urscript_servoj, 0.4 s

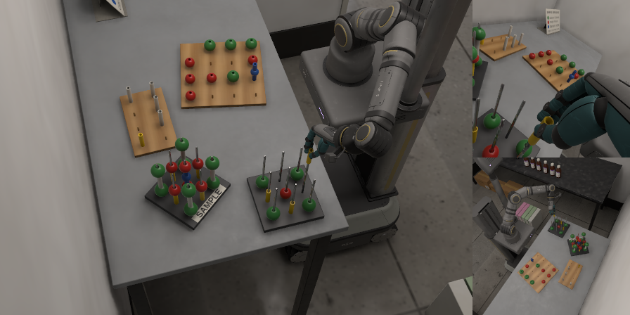R joints -99 37 -44 78 -14 96 146, 310 335 221, 33 -1 -94, 13 -99 6, 5, tips 13 29 104, 18 45 105, 3 48 106. Torso joints 574. Base. Camera 718 1083 1484, -15 -52 -84, -96 27 1
servoj([-1.7280, 0.6525, -0.7642, 1.3541, -0.2381, 1.6705, 2.5564])
rq_move(241)
set_thumb([0.013, 0.029, 0.104])
set_index([0.018, 0.045, 0.105])
set_middle([0.003, 0.048, 0.106])
set_torso([0.574])
set_base([0.000, 0.000, 0.0000])

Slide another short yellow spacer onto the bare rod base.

servoj([-1.7257, 0.6774, -0.7506, 1.3966, -0.2212, 1.6148, 2.5833])
rq_move(255)
set_thumb([0.012, 0.036, 0.102])
set_index([0.018, 0.042, 0.104])
set_middle([0.004, 0.042, 0.103])
set_base([0.000, 0.000, -0.0002])
